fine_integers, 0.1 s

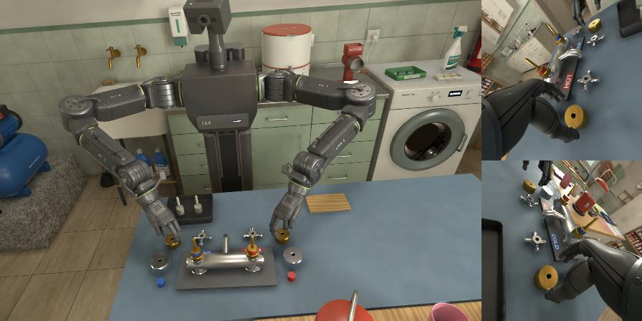R 517 -167 59, 0 0 -100, 72 70 0, 60, tips 12 3 104, 20 76 105, 5 76 105, -8 33 56, -18 33 50. L 522 172 59, 0 0 -100, -70 72 0, 61, tips 13 -2 105, 20 -75 105, 5 -76 105, -8 -34 55, -18 -33 50. Base. Camera 1136 67 735, -82 -1 -57, 3 100 -6
51742,-16667,5867,12200,28945,-28,6039,1239,310,10445,2015,7603,10549,529,7613,10535,-838,3347,5584,-1800,3267,5006,52160,17235,5858,-11848,29082,-27,6082,1290,-208,10471,1954,-7536,10534,495,-7563,10541,-808,-3368,5510,-1794,-3296,4974,0,0,0

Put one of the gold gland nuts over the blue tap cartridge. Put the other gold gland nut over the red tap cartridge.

51645,-16566,3420,12215,28948,-29,5178,1238,816,10445,2016,7195,10549,533,7109,10536,-842,3338,5583,-1777,3270,5013,52165,17197,3406,-11853,29087,-25,5306,1283,-518,10471,1955,-7034,10534,495,-7088,10542,-811,-3369,5488,-1774,-3299,4978,9,-1,-2
